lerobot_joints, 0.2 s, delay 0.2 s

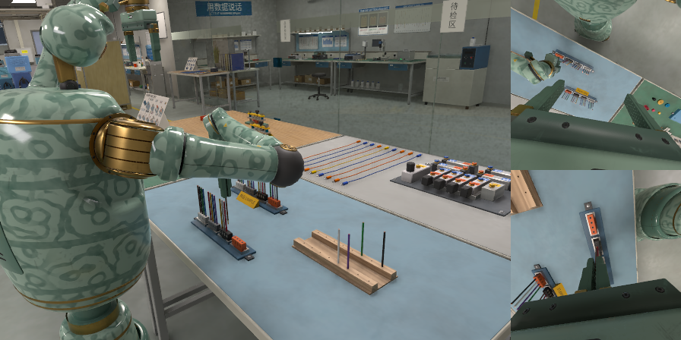R joints 77 33 -75 117 -148 127 140, 400 -112 975, 1 0 -100, -97 23 -1, 4. L joints 152 25 -93 89 -93 141 -162, 333 103 1369, 0 0 -100, 0 100 0, 110. Torso joints 340. Base. Camera -286 -863 1405, 70 63 -34, 66 -75 -6
{"right_j1.pos": 77.1, "right_j2.pos": 32.9, "right_j3.pos": -74.6, "right_j4.pos": 117.5, "right_j5.pos": -148.2, "right_j6.pos": 126.6, "right_j7.pos": 139.6, "right_grip.pos": 3, "left_j1.pos": 151.8, "left_j2.pos": 25.4, "left_j3.pos": -92.8, "left_j4.pos": 89.3, "left_j5.pos": -93.2, "left_j6.pos": 140.6, "left_j7.pos": -162.4, "left_grip.pos": 100, "t1.pos": 340.1, "forward.pos": 0.0, "left.pos": 0.0, "turn_left.pos": 0.0}

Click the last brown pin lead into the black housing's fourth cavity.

{"right_j1.pos": 75.8, "right_j2.pos": 32.9, "right_j3.pos": -75.1, "right_j4.pos": 117.4, "right_j5.pos": -149.1, "right_j6.pos": 125.6, "right_j7.pos": 140.0, "right_grip.pos": 0, "left_j1.pos": 151.8, "left_j2.pos": 25.4, "left_j3.pos": -92.8, "left_j4.pos": 89.3, "left_j5.pos": -93.2, "left_j6.pos": 140.6, "left_j7.pos": -162.4, "left_grip.pos": 100, "t1.pos": 340.1, "forward.pos": -0.1, "left.pos": -0.2, "turn_left.pos": 0.0}
